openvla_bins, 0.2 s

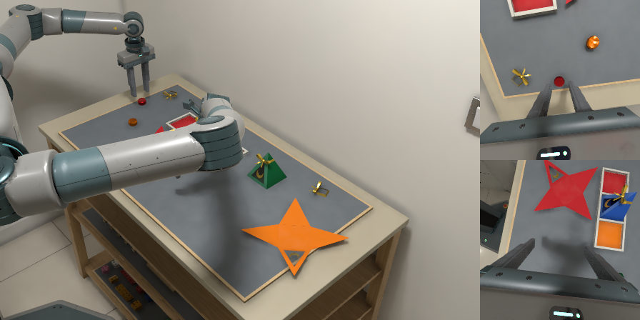R -132 10 1633, -26 56 78, 74 -41 54, 128. L -368 -256 2029, -2 79 61, -74 40 -54, 44. Base. Camera 1115, 2 -79 -61

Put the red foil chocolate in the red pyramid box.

128 128 128 128 128 128 255 129 140 136 128 126 127 88 128 128 128
